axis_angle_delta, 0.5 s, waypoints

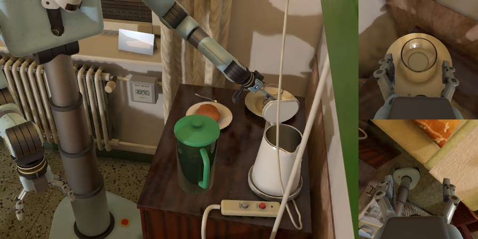R 515 -241 242, 0 0 -100, 0 -100 0, 104. L 315 739 75, 16 73 -67, 98 -21 0, 104. Camera 1264 -321 1075, -65 42 -64, 55 83 -1

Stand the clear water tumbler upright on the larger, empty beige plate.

right position: 0.0 0.0 0.0; rotation: -0.06 -0.98 -0.17 0.1
left position: -1.2 -5.7 7.5; rotation: -0.17 0.72 -0.67 0.1; gripper: 10.3
